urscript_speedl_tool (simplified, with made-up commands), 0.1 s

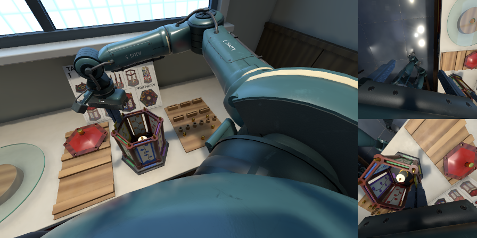R -222 379 345, 0 100 1, -99 0 14, 3. L -421 172 -153, 1 100 0, -6 0 100, 110. Base. Head -49 48. Camera 1372, 0 74 67, 100 0 0

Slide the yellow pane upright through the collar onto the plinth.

right: speedl(in_tool([-0.002, 0.001, 0.020, 0.00, 0.00, 0.00]), a=5)
right: rq_move(255)
left: speedl(in_tool([0.000, 0.000, 0.000, 0.00, 0.00, 0.00]), a=5)
left: rq_move(0)
set_base([0.000, 0.000, 0.00])
set_head([0.00, 0.00])
